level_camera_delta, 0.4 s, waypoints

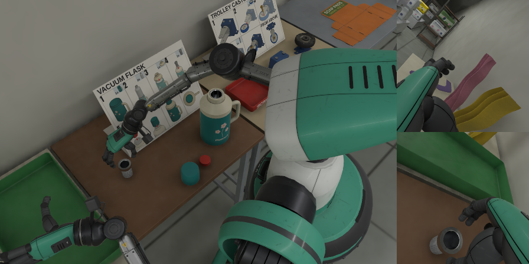R -287 1031 695, 0 100 0, -89 0 -46, 62, tips 15 8 124, 24 85 125, 7 86 125, -10 40 66, -22 39 60. L -420 726 317, -89 3 45, 45 15 88, 96, tips 15 37 106, 21 -129 107, 4 -130 108, -12 -131 105, -31 -125 83. Base. Camera 1130, -1 78 62, 100 2 0

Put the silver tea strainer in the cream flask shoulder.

R500516498500500500501t500501500i500499500m500499500r500500500l500500500 L500500500t500500500i500500500m500500500r500501501l500500500
